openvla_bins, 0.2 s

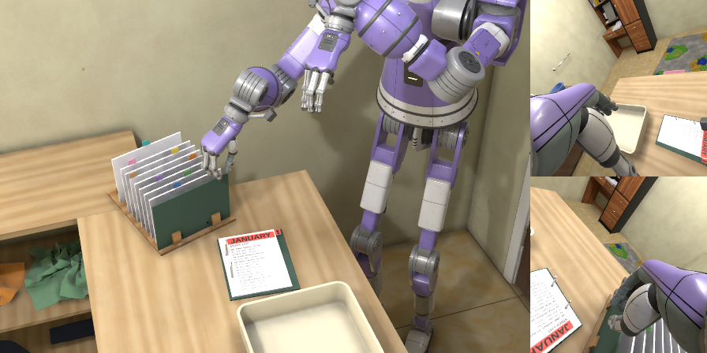R -106 -13 1897, 1 78 63, -81 38 -45, 13, tips 15 33 124, 24 61 126, 7 61 125, -10 40 66. L 117 -182 1675, 3 78 62, 49 -56 67, 96, tips 15 12 123, 21 -106 124, 4 -106 125, -13 -107 122. Base. Camera 1378, -4 -78 -62

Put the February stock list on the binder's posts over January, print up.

117 102 130 132 86 103 34 128 128 128 128 128 128 128 128 128 128 128 128 128 128 128 128 128 128 255 128 128 128 128 128 128 128 128 128 128 128 128 128 128 128
